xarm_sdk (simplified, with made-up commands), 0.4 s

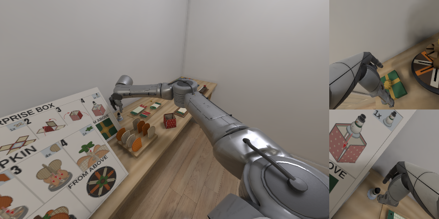R 835 -76 83, 0 0 -100, 88 48 0, 22, tips 14 24 134, 16 78 135, 7 47 80, -11 43 72. L 512 581 59, 0 0 -100, -83 -56 0, 68, tips 9 6 134, 16 -108 135, 6 -47 80, -11 -44 71. Base. Camera 132 -42 513, 72 -41 -56, -50 -87 0
right.set_servo_cartesian([835.4, -75.8, 83.1, -180.0, 0.0, 118.8])
right.set_gripper_position(183)
right.move_thumb(14.2, 23.8, 133.9)
right.move_index(16.4, 77.6, 135.3)
right.move_middle(7.0, 47.1, 80.2)
right.move_ring(-11.0, 43.5, 71.8)
left.set_servo_cartesian([512.0, 581.3, 58.7, 179.8, -0.1, -55.6])
left.set_gripper_position(556)
left.move_thumb(9.2, 6.4, 134.1)
left.move_index(16.2, -108.3, 135.5)
left.move_middle(6.5, -46.9, 79.9)
left.move_ring(-10.7, -43.6, 71.2)
base.move(0.0, 0.0, 0.0)

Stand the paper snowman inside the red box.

right.set_servo_cartesian([835.4, -75.8, 80.1, -179.9, 0.0, 120.3])
right.set_gripper_position(177)
right.move_thumb(14.2, 24.8, 133.9)
right.move_index(15.6, 77.0, 135.4)
right.move_middle(6.1, 47.1, 79.9)
right.move_ring(-11.0, 43.5, 72.1)
left.set_servo_cartesian([511.9, 580.5, 59.1, 179.8, -0.1, -55.6])
left.set_gripper_position(555)
left.move_thumb(9.4, 6.0, 134.2)
left.move_index(16.2, -107.5, 135.3)
left.move_ring(-10.7, -43.7, 70.8)
base.move(0.0, 0.1, 0.0)
